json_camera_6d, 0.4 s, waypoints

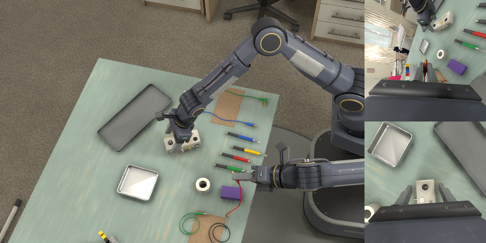R -38 67 1685, -32 56 76, -25 -82 51, 70. L 167 169 1461, -82 7 56, 56 25 79, 10. Camera 2313, -11 -49 -86
{"right": {"position": [-0.038, 0.067, 1.685], "rotation": [-0.912, 0.031, -0.408, -0.254, -0.825, 0.505], "gripper": 0.070}, "left": {"position": [0.167, 0.169, 1.461], "rotation": [0.081, -0.966, 0.245, 0.561, 0.248, 0.790], "gripper": 0.010}}

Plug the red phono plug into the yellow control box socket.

{"right": {"position": [-0.044, 0.084, 1.710], "rotation": [-0.910, 0.037, -0.413, -0.262, -0.823, 0.504], "gripper": 0.070}, "left": {"position": [0.167, 0.169, 1.461], "rotation": [0.081, -0.966, 0.247, 0.558, 0.249, 0.792], "gripper": 0.000}}
